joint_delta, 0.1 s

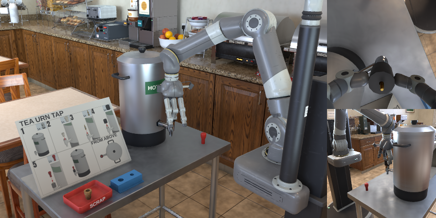R joints 11 21 28 101 -31 72 -152, 572 107 175, 0 0 -100, -89 45 0, 40, tips 0 -33 158, 30 121 160, 0 30 160, -30 124 157. Torso joints 674. Camera -553 1044 759, 73 -58 -35, -62 -78 0

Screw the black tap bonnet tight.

R485498482499508499594483t500507498i500497502m500489496r500494505
